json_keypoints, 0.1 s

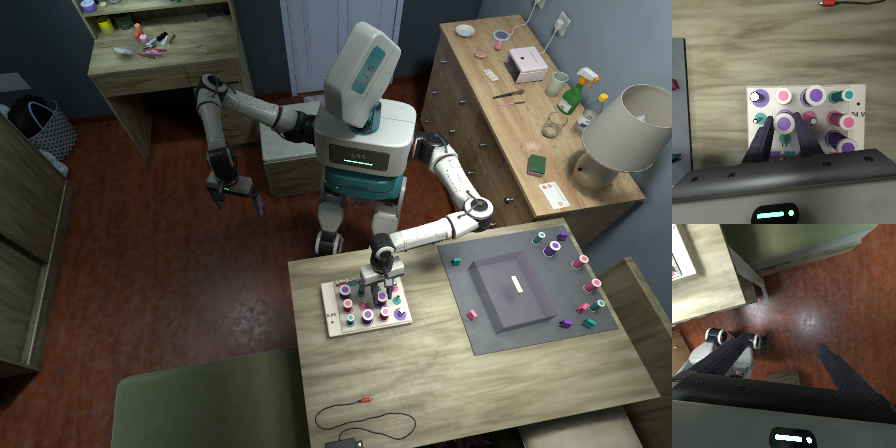R 381 -355 252, 0 0 -100, 0 -100 0, 128. L 532 164 116, 21 13 -97, 50 -87 -1, 37. Base. Camera 1007 124 1375, -49 -12 -86, -22 98 -1
{"right": {"points": [381.1, -355.3, 371.5, 381.2, -281.4, 251.5, 381.0, -429.4, 251.6]}, "left": {"points": [507.1, 148.5, 232.4, 546.7, 139.5, 116.0, 518.3, 188.5, 116.4]}, "base": [0.0, 0.0, 0.000]}

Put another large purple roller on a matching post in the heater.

{"right": {"points": [380.9, -355.4, 371.6, 381.1, -281.4, 251.6, 380.9, -429.4, 251.6]}, "left": {"points": [506.7, 149.0, 220.2, 550.3, 133.1, 103.9, 514.4, 195.0, 104.0]}, "base": [-0.1, 0.0, 0.000]}
